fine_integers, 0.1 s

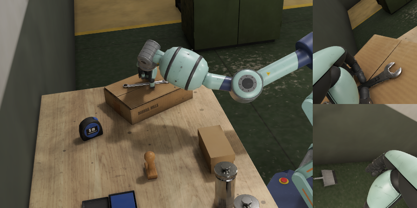R 503 62 1254, 0 0 -100, 100 0 0, 96, tips 15 -12 123, 21 106 124, 4 106 125, -13 107 122. L 623 484 965, 5 -5 -100, -74 67 -7, 3, tips 17 -34 105, 19 -59 109, 6 -44 66, -10 -41 59. Camera -176 1501 1726, 51 -66 -55, -82 -57 -6
50296,6165,125411,22206,22215,-26,9600,1492,-1201,12307,2112,10563,12425,394,10632,12533,-1256,10667,12163,62307,48395,96511,-12552,28527,-966,286,1741,-3375,10507,1888,-5889,10874,610,-4433,6574,-1027,-4148,5878

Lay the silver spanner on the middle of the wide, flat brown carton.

50285,6164,125423,22205,22216,-13,9600,1492,-1200,12307,2113,10562,12425,393,10631,12533,-1256,10666,12164,62285,48455,96614,-12544,28526,-951,565,1736,-3093,10563,1835,-6143,10878,609,-4471,6507,-1030,-4139,5897
